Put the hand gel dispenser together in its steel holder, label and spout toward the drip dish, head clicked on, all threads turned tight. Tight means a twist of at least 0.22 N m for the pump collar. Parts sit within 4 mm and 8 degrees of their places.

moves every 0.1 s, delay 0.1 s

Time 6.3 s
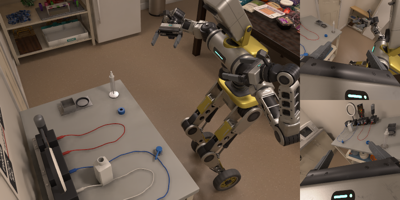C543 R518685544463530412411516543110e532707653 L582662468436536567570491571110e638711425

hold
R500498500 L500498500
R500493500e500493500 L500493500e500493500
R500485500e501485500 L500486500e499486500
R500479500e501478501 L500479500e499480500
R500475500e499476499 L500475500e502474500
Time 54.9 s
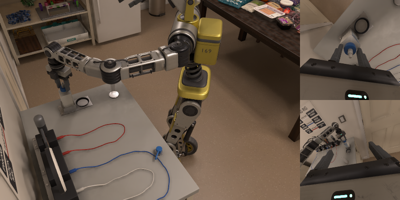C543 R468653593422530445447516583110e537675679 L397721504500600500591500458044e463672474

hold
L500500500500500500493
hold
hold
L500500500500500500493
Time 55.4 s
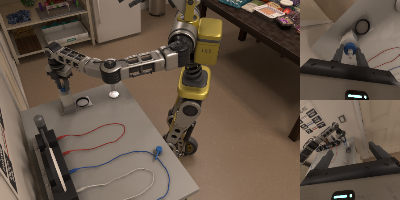C543 R468653593422530445447516583110e537675679 L397721504500600500592500461037e463672474

hold
hold
L500500500500502500500
L500500500500512500493
L500500500500523500504
L500500500500529500500
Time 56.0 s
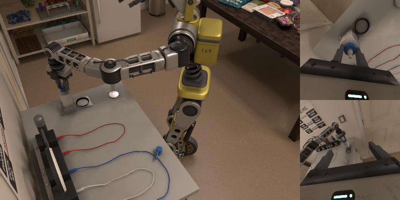C543 R468653593422530445447516583110e537675679 L397721503500600500588500452036e463672474

L500500500500529500500
L500500500500528500500
L500500500500527500500
L501499500500518500500
hold
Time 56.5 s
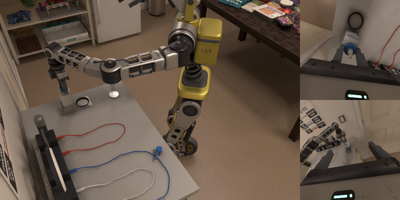C543 R468653593422530445447516583110e537675679 L397721504500600500554500416036e463671473

L500499500500502499500
hold
hold
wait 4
L501499499
hold
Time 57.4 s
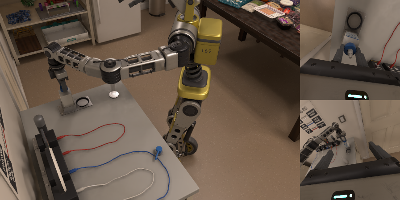C543 R468653593422530445447516583110e537675679 L397721504500600500552500415035e463671474

hold
L500499500500512500500
L500499500500522500500
L501499500500517500500
hold
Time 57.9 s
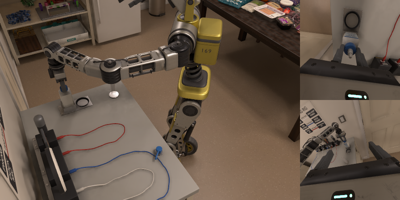C543 R468653593422530445447516583110e537675679 L397721504500600500535500406035e463671474

hold
L500499500500512500500
L500499500500522500504
L501499500500518500500
L501499500500508500504
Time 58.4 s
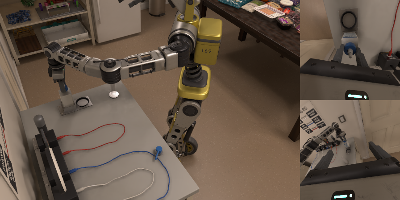C543 R468653593422530445447516583110e537675679 L397721504500600500516500401036e463671474

hold
hold
hold
hold
L500499500500501500521
hold
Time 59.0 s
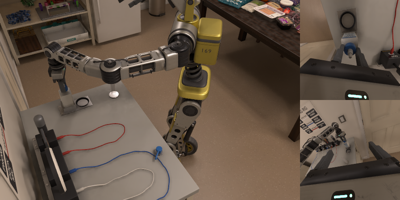C543 R468653593422530445447516583110e537675679 L397721504500600500513500401050e463671473

hold
hold
L500492500
L500478500
L501465499500499500500
L502460499499498500500
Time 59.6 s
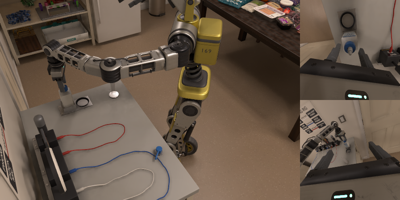C543 R468653593422530445447516583110e537675679 L397717504500600500512500401056e463669474

L507466496500493500500
L515478491500487500500
L524489484500482500500
L532496479500481500500
L539503476500482500500
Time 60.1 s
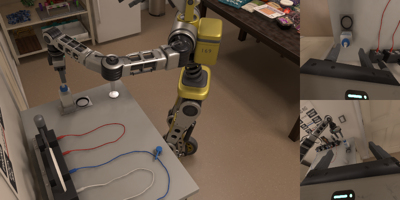C543 R468653593422530445447516583110e537675679 L404702500500600500530500404056e466663466

L544508473500483499500
L546511472500485499497
L546514472500486499500
L545516472501486499500
L545517472501485499500
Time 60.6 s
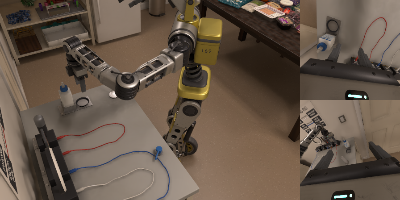C543 R468653593422530445447516583110e537675679 L426706486499600499557500418053e483668443

L545517472500484499500
L545517472500483499500
L545517473500482499500
L545516473500482500500
L544516473500483500500
